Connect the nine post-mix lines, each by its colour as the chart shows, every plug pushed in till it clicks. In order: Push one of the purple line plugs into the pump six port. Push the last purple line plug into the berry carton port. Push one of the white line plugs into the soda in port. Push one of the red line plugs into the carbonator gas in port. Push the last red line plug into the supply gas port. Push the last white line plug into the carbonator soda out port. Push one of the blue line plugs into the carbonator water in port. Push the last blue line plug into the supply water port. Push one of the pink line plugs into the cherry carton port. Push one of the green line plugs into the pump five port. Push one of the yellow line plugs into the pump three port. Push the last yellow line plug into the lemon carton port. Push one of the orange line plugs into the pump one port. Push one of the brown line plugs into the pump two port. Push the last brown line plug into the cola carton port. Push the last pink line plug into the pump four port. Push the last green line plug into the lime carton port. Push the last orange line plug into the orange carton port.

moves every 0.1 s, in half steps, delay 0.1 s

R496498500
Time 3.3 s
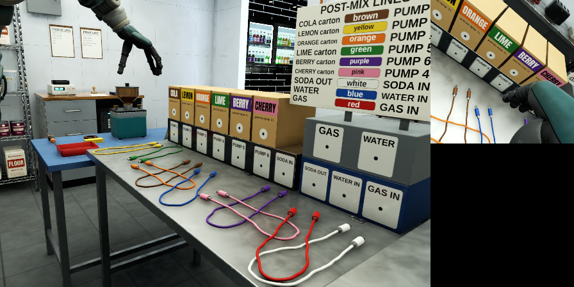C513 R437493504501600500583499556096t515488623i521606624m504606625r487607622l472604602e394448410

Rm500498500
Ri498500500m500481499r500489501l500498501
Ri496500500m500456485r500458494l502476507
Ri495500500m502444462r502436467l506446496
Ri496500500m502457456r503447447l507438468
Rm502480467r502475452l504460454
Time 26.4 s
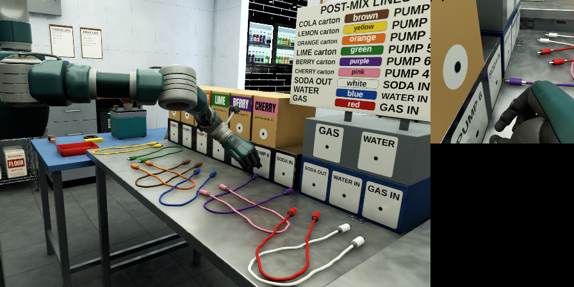C513 R538570509552579532553500415000t515538624i516558625m506544574r490540566l479538560e475503444

Rt500505500
Rt500503499i500497499
Rt501512495i502486495m500500498r500500498l500501498
R492496495t499501500i500497500m500500501r500500501l500501500
R477494486i500498501m500500501r500500501
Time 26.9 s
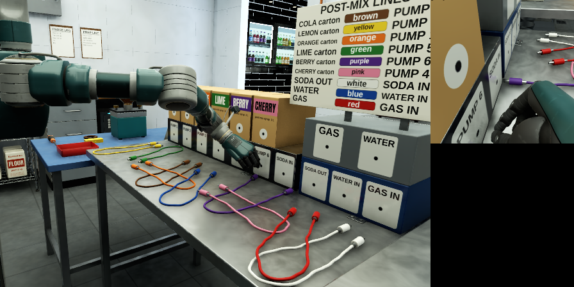C513 R538570509552579532553500415000t516544623i516554624m506544573r490540565l479539559e475503444

R464492476
R458490473t500501500i501495500
R460490473t501508497i502492497m500500499r500500499l500500499
R466492478t502518493i503482493m500500497r500500497l500500497
R477496486t501514495i502488495l501500497
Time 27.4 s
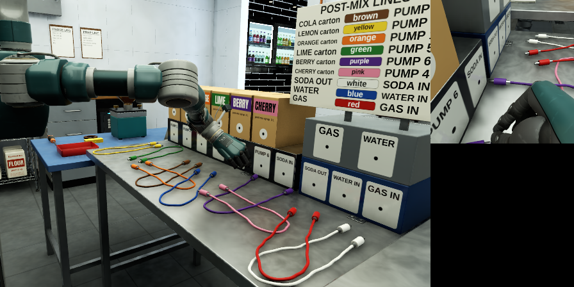C513 R529568503552579532553500415000t515542624i517553626m506544574r490540566l478539559e476500437

R487498493t501505499i501496499m500500497r500500497l501501497
Rt501504499m500500497r500500497l501501498
Ri501497499m500500497l500500498
Rt500504498m500500497r500501498l500500498
R498496502500496500500t500502499i500497499
R500494500500488500500t500495500i499503500m500500501r500500501l500500501
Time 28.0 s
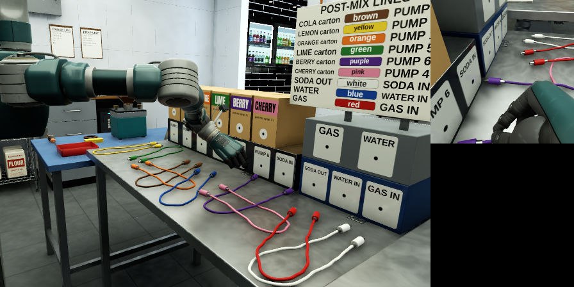C513 R527568502552579532553500415000t515543624i517554626m506544569r490540561l479540555e476500434

R504492498502480498500t500486500i498511500m500500505r500501503l500499504
R508492497502472498500t500483500i498514500m500500506r500500504
R508490497502468498500m500500502l501499504
R508490497502466498500t500493500m500500502r500500502
R508492497504466498500r500500502
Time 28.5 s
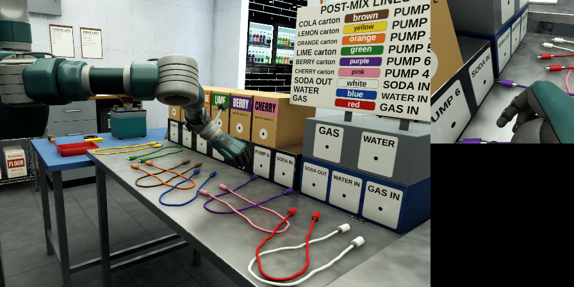C513 R529567502546578542568500427012t515527624i515566626m506544573r490541564l478539559e477498427

R510498501504468498500
R512510503502476498500
R515524507502486500500t500501500
R511526509500494500500
R504514506500498500500
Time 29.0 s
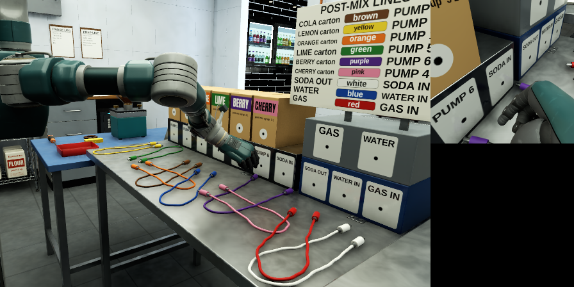C513 R532568503535577554583500445016t515525624i515568626m506544574r490541566l479539560e476498419

hold
hold
hold
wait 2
R500498500
hold
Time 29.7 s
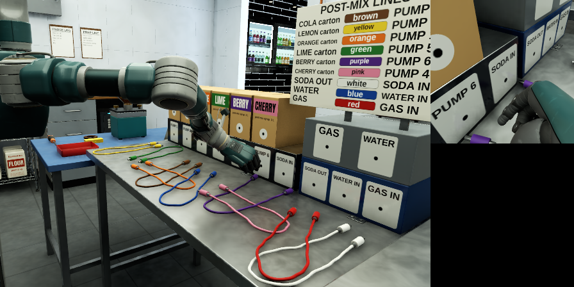C513 R533570503535577554584500446015t515526624i515568626m506544574r490541566l479539560e476499419

hold
hold
R505514514500498500500
R512532525
R512540529500498500500
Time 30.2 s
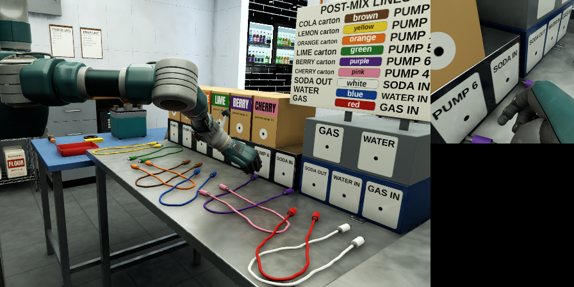C513 R534572505534577554584500446015t515526624i515568626m506544574r490541566l479539560e477500420

R507536522
R503528510
R500522502e499508512
R498516502
R498512502
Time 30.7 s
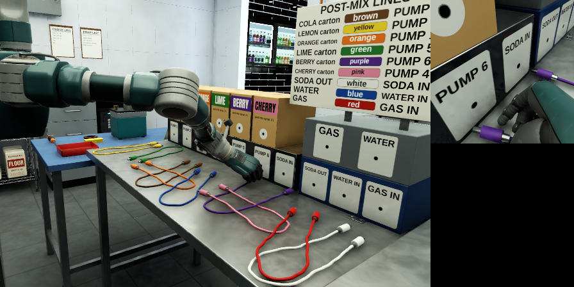C513 R536581508534577554585500447015t515526624i515568626m506544574r490541566l479539560e477505427

hold
hold
hold
Rt500505500i500494500
hold
Ri500493500
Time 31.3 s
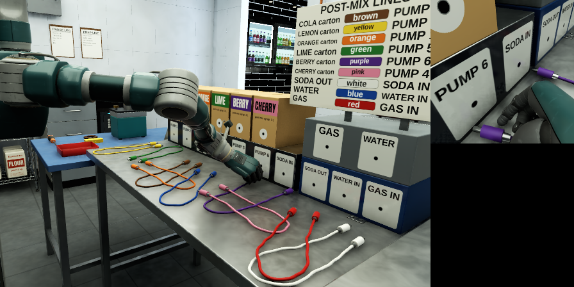C513 R537581508534576554585500447012t515528624i515566626m506544574r490541566l479539560e477506428

Rt500504500i501492499
R494506502500498500500t500504500i501492499
Rt499504500i500492499
Rt499504499i500493498l500500499
Rt500514495i502484494m500500497r500500497l500500498
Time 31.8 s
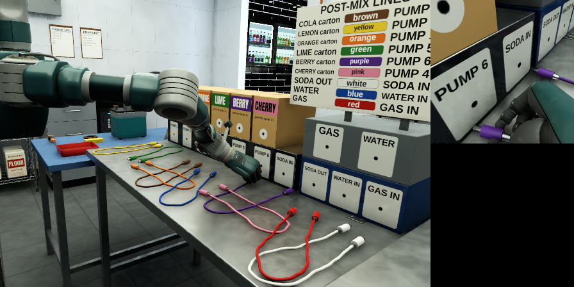C513 R537581508535576555585500447005t516532625i516560626m506544574r490541566l479539560e477506427

R494506500t502523491i505476489l500500497
Rt502525490i505475489m500500497r500500497l501500497
Rt502526490i505475489m500500497r500500497
Rm500500497r500500497l501501497
Rm500500497
Rm500500497r500500497l500500498
Rm500500497l500500498
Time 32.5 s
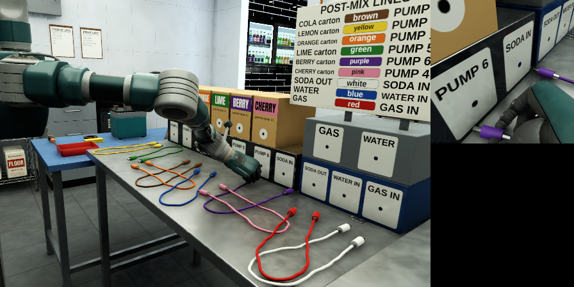C513 R537581509534576555585500447003t516533624i516558626m507544568r490541561l479540555e477506427

R492498499
R490486495m500500497r500501497l500501498
R487472493
R485462491t501519494i503481493m500500497
R483462491500502500500t500512496i502488496m500501498r499501499l500501499
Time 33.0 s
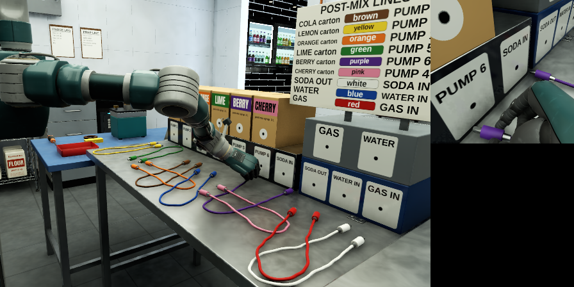C513 R535578508534576555585500447003t516533624i516558626m507544564r490541557l479540552e477504426

R483462489
R481464491498506500500r500501499l500501499
R477470488498510500500r500501499
R475476488498514500500
R477484488498516502500
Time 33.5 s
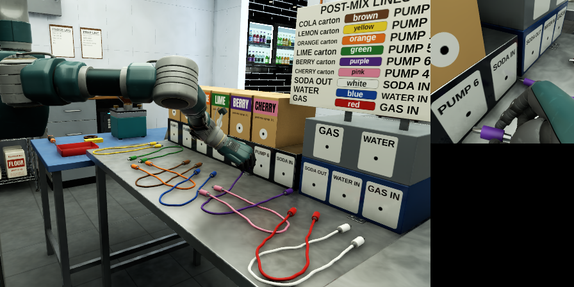C513 R530569504537577552582500442004t515533624i516559626m507545563r490542556l478541551e477499422

R477488490498516502500
R477490490498518502500
R481492493498518500500
R490496499498520500500
R503502508496520502500
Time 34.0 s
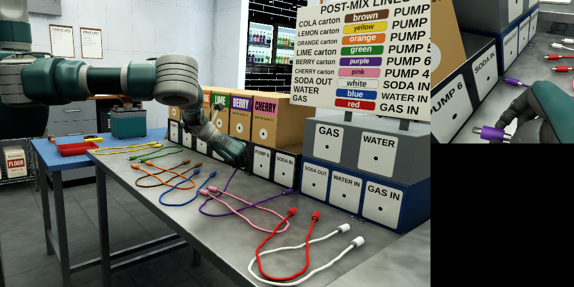C513 R526567501544578545572500430004t514533624i516559626m507545563r490543556l478542551e477498423

R519510519496520502500t502512497
R528516526498518502500
R528518526498516502500
R519510519500512500500t503512497
R509504507500506500500t503512496
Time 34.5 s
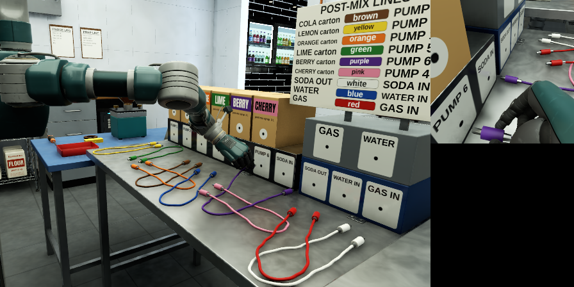C513 R532570506548580536559500420005t514532624i516559626m507545563r490543556l478542551e476501435

hold
hold
R496498502
hold
R500498504500502500500
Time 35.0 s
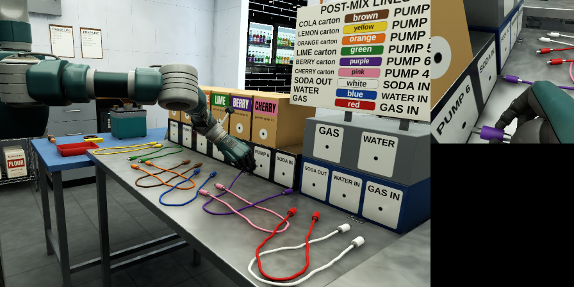C513 R533571507549580535558500419005t515532624i516559626m507545563r490543556l478542551e476502437

R504498506500506500500
R507498508498508500500
R507500508498506500500
R506500506500504500500
R506498506
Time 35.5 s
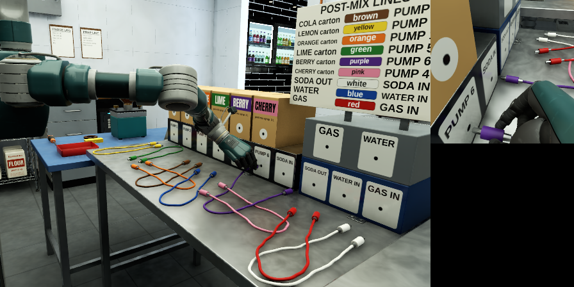C513 R535571508550580533555500416005t515532624i516559626m507545563r490543556l478542551e475503441

R506498506
R505498508
R504498506
R502498506
R502498504
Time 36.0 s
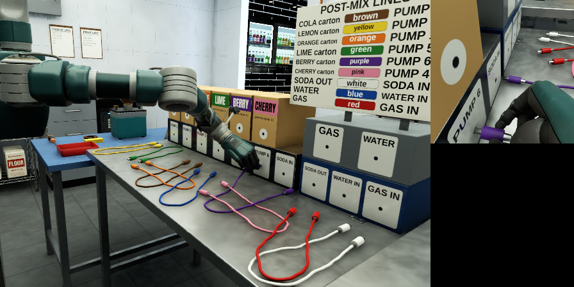C513 R537571509550580532554500416004t515533624i516559626m507545563r490543556l478542551e475504443

Rt504515496i503485495
Rt504517494i503482493
Rt505520493i504480492
Rt505522492i504477490
R500498504t506533485i506466482l500500501
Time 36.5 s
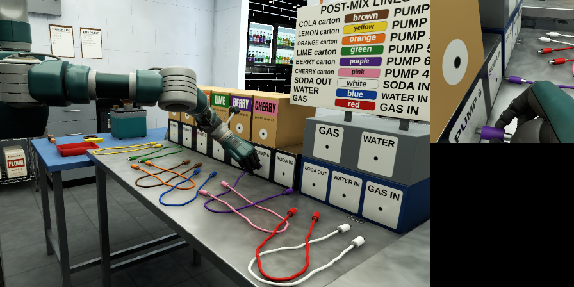C513 R537571509550580532554500416004t515534624i518559626m507545563r490543556l478542551e475504443

R503496508t507540478i507459474
R505496508t508541477
R505496510500504500500i509459474
R505498512500506500500l501500500
R507496512500506498500t509539478i510457473
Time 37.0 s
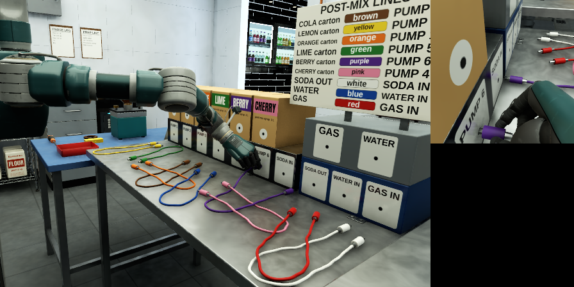C513 R538571510550581531552500415002t514536623i516560626m507545563r490543556l478542551e474504445

R507498514500506498500
R509498513500506500500
R511498513t510537480i510455472
hold
R507498510502500498500t509536480
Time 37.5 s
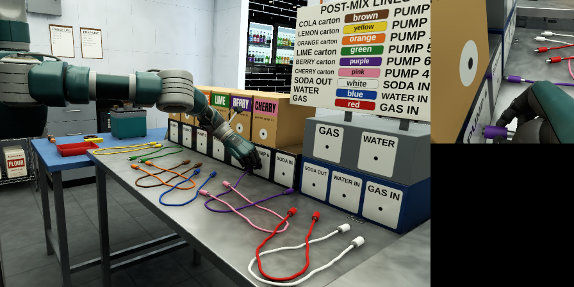C513 R539571511551581528548500412001t511538622i515562626m507545563r490543556l478542551e473506449

hold
hold
hold
hold
R505498510
R503498512
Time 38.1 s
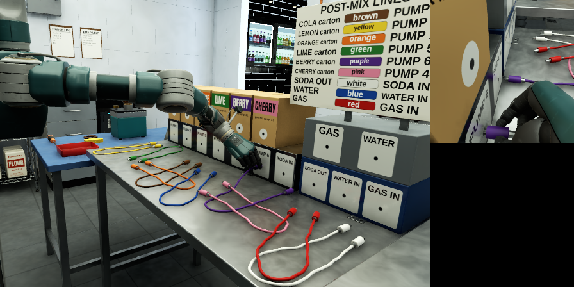C513 R539571512552581528548500412000t510539622i515562626m507545563r490543556l478542551e473506450

hold
R505498512
hold
hold
hold
R498498506t507518493i505473490
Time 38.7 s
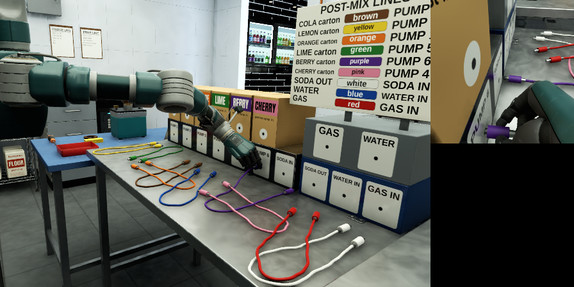C513 R539571512552581528547500412000t509540622i515563626m507545563r490543556l478542551e473506450

R494498502t501500500i500499500
Rt500499500i500501500
Rt500499500i500501500
Rt500498499i500501499
Rt500497500i500501499
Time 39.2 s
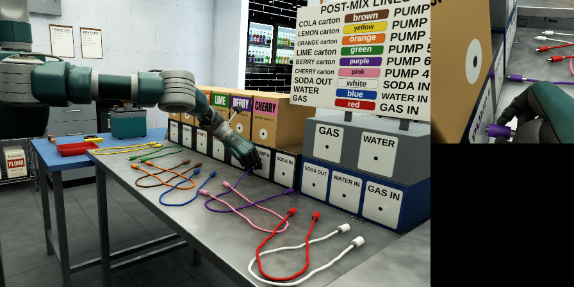C513 R539571513552580529548500412003t509538622i515567627m507545563r490543556l478542551e473505449

Rt502491501i500503498m500498503r500500503l500499501
Rt504491502m500499503r500499504l501498505
Rt504492502i500501499m500499508r500498507l500499504
Rt503496502i500499500m500499507l500499503
R496498498t502498501i500498500m500498505r500500504l500500502
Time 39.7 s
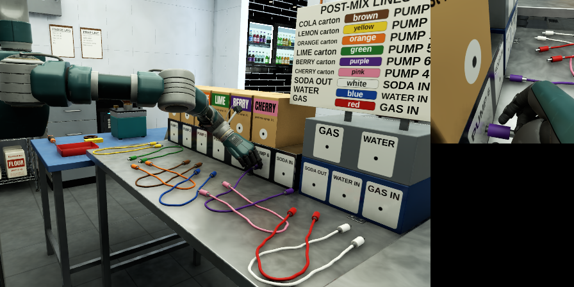C513 R539571512552580529548500412013t513528623i515570625m507544568r490541561l478540555e473505449

R496498496m499499503r500500502
Rt501499500m499500502r500500502l500500502
Rt501499500i500499500
Rr500500502l500500502
Rm500501501
R498502498500496498500l501500501
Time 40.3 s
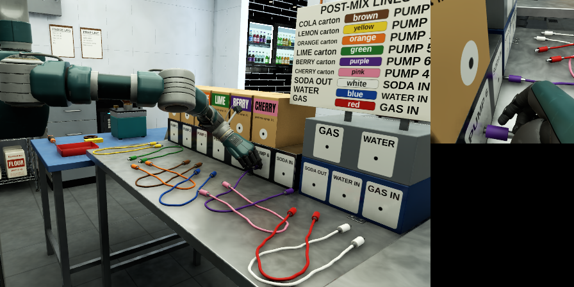C513 R538570512552580529548500412014t515526624i515569625m506542573r490541565l478540558e473505448

R496504494502490494500m500501501
R495506490503486492500m500501501r500499500l501499501
R493506490506484494500
R496504494504488496500i500499500
R496500498
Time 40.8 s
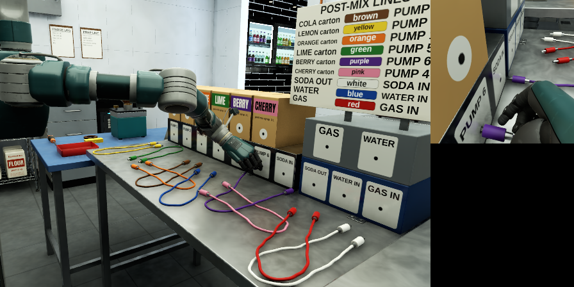C513 R538572510553577535556500417015t515526624i515568625m506543574r490540566l479539560e475505443

hold
hold
hold
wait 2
R498498502
hold
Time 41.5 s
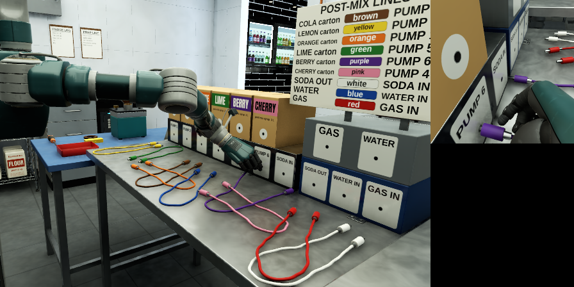C513 R538572510552577537558500418014t515526624i515568625m506543574r490540566l479539560e475505442

hold
hold
Rt500504500i500495500
hold
Rt500504500i500495500
Rt500504500i500495500
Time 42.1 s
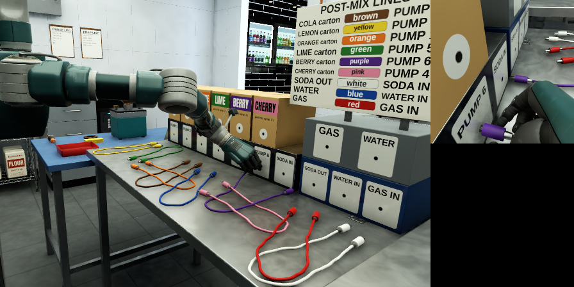C513 R538572511552577537558500418010t515529624i515565625m506543574r490540566l479539560e475505442

Ri501495500
Rt500504500i500499500
Rt500504500
Rt500501500i500497499
Rt501511496i502484495m500500498r500501498l500501499
Rt502523491i505472489m500500497r500500497l500500497
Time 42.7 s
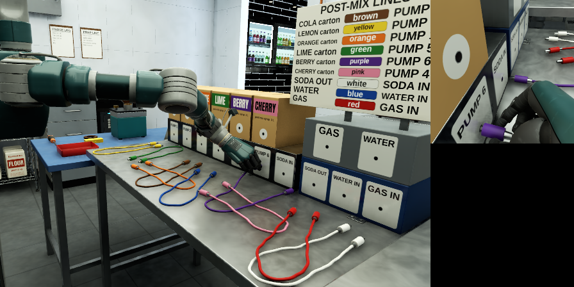C513 R538572511552577537558500418005t515533625i515563626m506544574r490540566l479539560e475505442

Rt504531485i507466483m500500497l501500497
Rm500500497r500500497l501500497
Rt504531485m500500497r500500497l501501497
Rt504530486m500500497
Rm500500497r500500497l500500498
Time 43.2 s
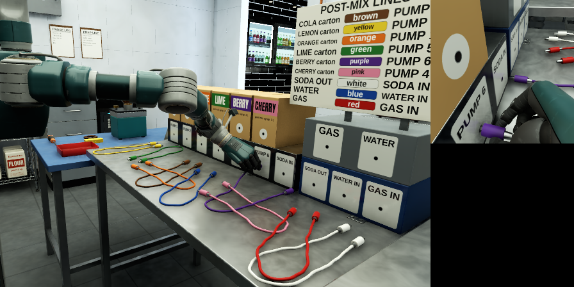C513 R538572510552577537558500418002t515535624i516560625m506544570r490540562l479539556e475505442

Rm500500497l500500498
hold
Rt505537480i509461477m500500497r500501498l500501498
R496496502t505539478i509460475m500500497r500501498
R496494504i509459475
R498494506500504500500m500501498r499501498l500501499
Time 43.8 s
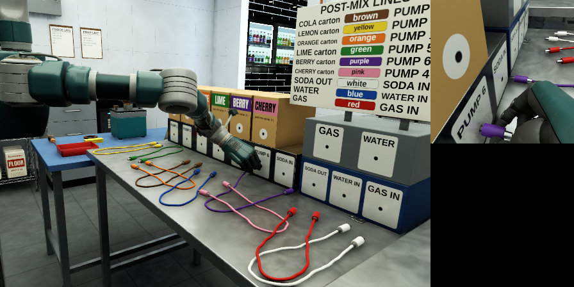C513 R538572510552577537558500418002t515535623i516560625m506544565r490541558l479540552e475505442

R503496510502506498500
R505496512502506498500
R507496514500506500500t507536480i510457473r500502499
R509496515500506500500
hold
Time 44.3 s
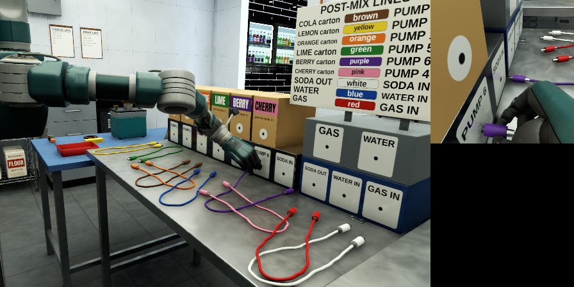C513 R539572511554577533553500415001t512538622i515562626m506545563r490542556l478542551e474506445

R507496512t509533482i510455473
hold
hold
R507496512
hold
R505496514t510534481i510456474
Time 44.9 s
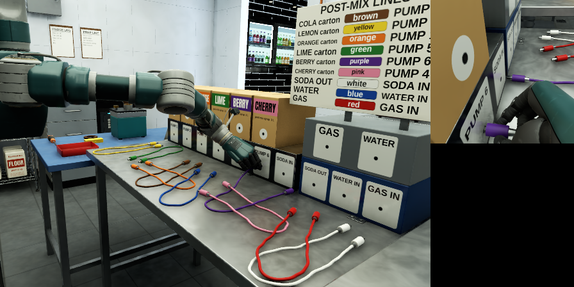C513 R539572512555577533552500414000t511539622i515563626m506545563r490543556l478542551e474506447

R507496514
hold
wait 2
R505496512
R505496514
hold
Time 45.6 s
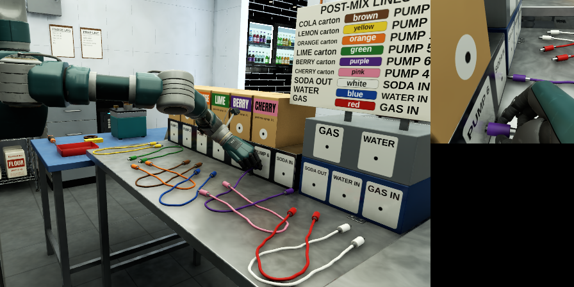C513 R539572512555577533551500414000t510541621i515565626m506545563r490543556l478542551e474506448

R507496514
hold
hold
hold
R505496514
R503496516
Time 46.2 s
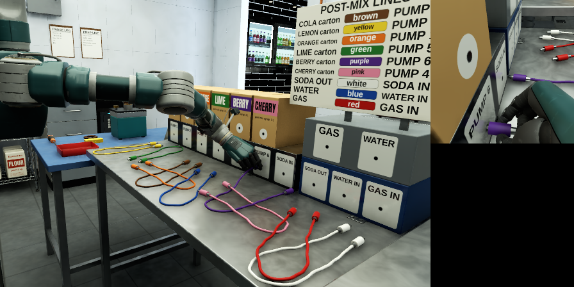C513 R539572513555577533551500414000t509542621i515566626m506545563r490543556l478542551e473506448

R505496516
hold
hold
hold
hold
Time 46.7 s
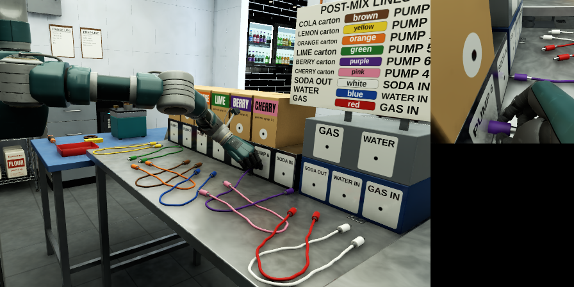C513 R539572514555577533551500414000t510543620i515567626m506545563r490543556l478542551e473507449

R499496508t507523488i507461483
R494496504t502508497i502486497
Rt500499500i500501500
R492492503i500501500
R479480491t500498500i500501500
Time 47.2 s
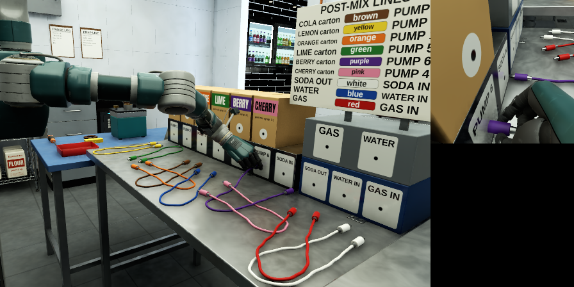C513 R539572514555577533552500415000t510542621i514570627m506545563r490543556l478542551e474506448

R464468474t500497500i501499499
R451460451t500492501i500501499m500499502r500499501l500499501
R449460433t502489503i500500499m500499505r500499502l500499504e511458427
R470468416500498500500t503489503i500499499m500498507r500498506l500499503
R498478406t504492503i501496500m500499507r500499504l501499506
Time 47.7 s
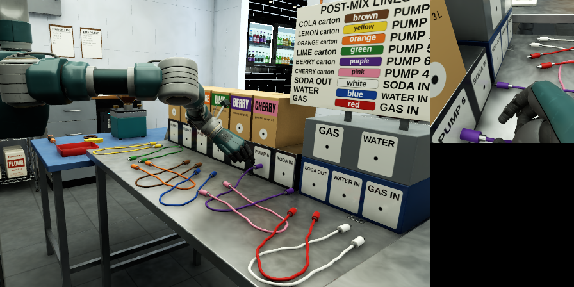C513 R529563504555576534553500415009t511533622i514571626m506544566r490542557l478540553e476499437

R527490402498498500500m500500505r500497504l501499504
R548496408t502497501m500501504r500498503l501499504
R560504418500498500500m500500502r500499503l500500502
R565512427m500500502r500500502
R566524445500498500500r500500502l500500501
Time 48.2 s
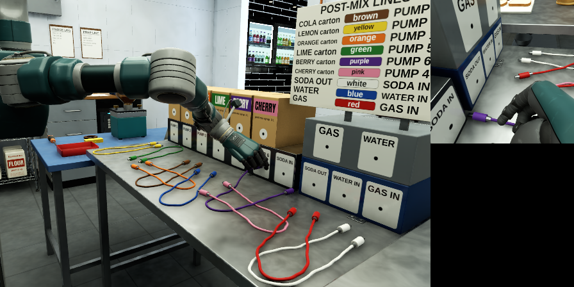C513 R540562480554576535555500416014t515527625i516568626m507543573r490539564l478539559e476495414

R562534466r500500502
R549534487500498500500r500501501
R532530502r500501501
R514516505
R502504502
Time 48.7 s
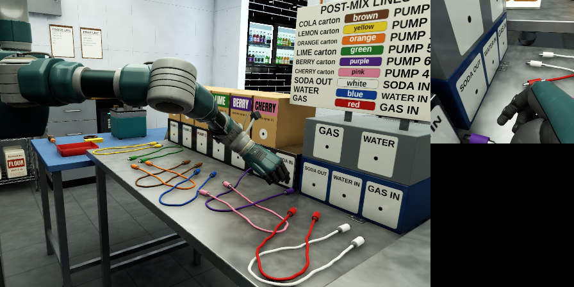C513 R553570474553577536556500417014t515526625i516568626m507543574r490540566l478539560e476500412

hold
hold
R513514509
R525532518500498500500
R523542518
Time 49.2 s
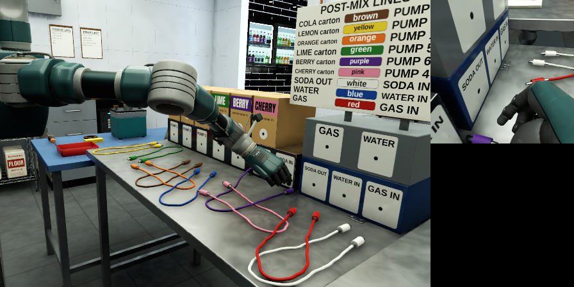C513 R555572475553577536556500417014t515526625i516568626m507543574r490540566l478539560e476501414

R515536513
R506526506500500498500
R502520502
R498516502
R498512502e501506514
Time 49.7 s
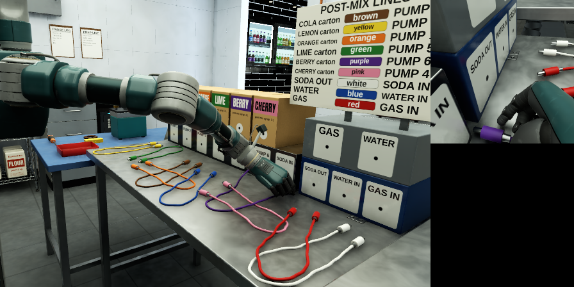C513 R559581477553576536557500418014t515526625i516568626m507543574r490540566l478539560e476507421

R496508500
hold
Ri499499499
Rt498503500i499496500
Rt499505500i500494500
Ri500495500
Rt499505500i501493500
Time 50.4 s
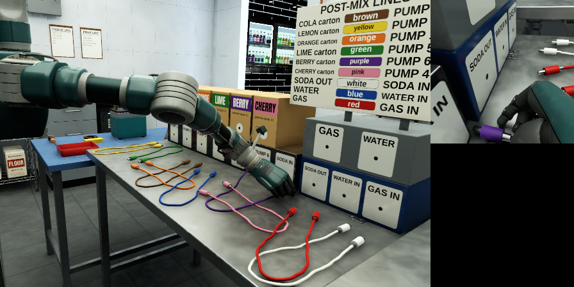C513 R559581477554576537557500417011t516528625i515566626m507543574r490540566l478539560e476507422

Rt498505500i500492500
Rt498505500
Rt499502499i500496499
Rt500511496i502487495m500500499r500500499l501500499
Rt501520492i504478491m500500497r500500497l501500497
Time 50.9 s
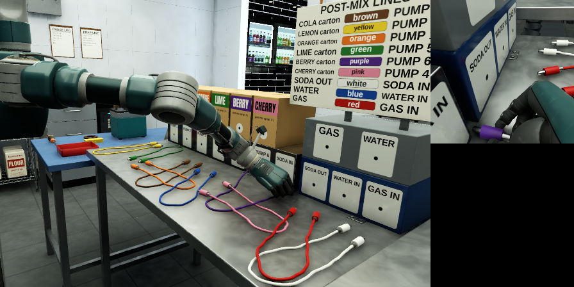C513 R559581477554576536556499417005t516532625i516561627m507543574r490540566l478539560e476507422

Rt501527489i504473488
Rm500500497r500500497
Ri502474488m500500497r500500497l500500498
Rm500500497l501500498
Rt501525490m500500497r500500497l501501498
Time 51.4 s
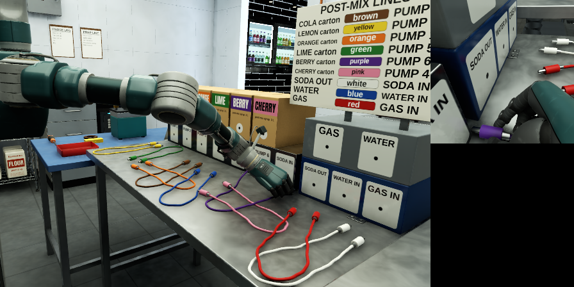C513 R559581477554576537557500418002t517534624i518559626m507544571r490540563l479539557e476507422

Rm500500497r500500497l500501498
hold
R494504498m500500497r500501497l500500498
R490492497
R485476491m500500497l500501498
R477448488t502522492i504477491m500501498r499501499
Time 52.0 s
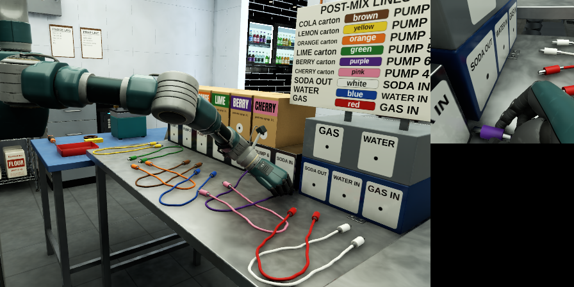C513 R559581477553576536557500418003t516533624i516559626m507544565r491541557l479540553e476507421

R465426486t501515495i502485494m500501498
R449412491t501512497i502488496r499501499l500501499
R438410502498500502500t502514495i501485494r500502499
R430418525t502517494i503482493
R425430545t503520493i503480492
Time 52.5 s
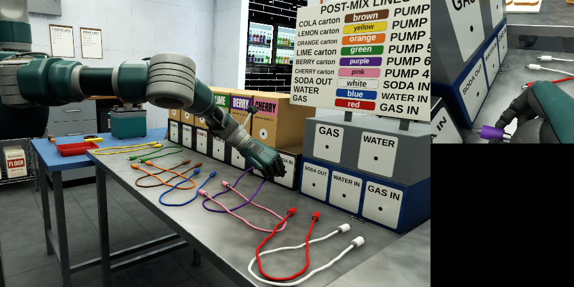C513 R549563475553577536557500418004t516533624i516559626m507545563r490542556l478542551e475496410

R424442565498498502500t503522492i503478491e502466534
R427452579t503525490i504476489
R430460585498500502500t503526490i503474488
R430464587498500502500t504522492i500477490
R432466589t505514495i500484494
